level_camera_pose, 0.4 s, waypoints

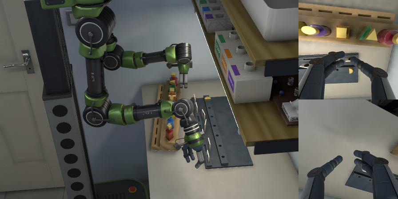R 116 1168 1177, 1 100 0, -51 1 86, 27, tips 0 -23 146, 12 22 147, -12 21 146. L 114 1169 1733, -1 100 0, 10 0 100, 13, tips 0 14 142, 12 -16 144, -12 -16 144. Base. Camera 2108, -3 59 81, 100 5 0
R529792544501600500449501586027t500500500i500500500m500500500 L528792683499600500510500600013t500500500i500500500m500500500 B500500500

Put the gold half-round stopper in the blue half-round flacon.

R529792544501600500449501586026 L558807687499600500495500600029t500510504i500493502m500493502
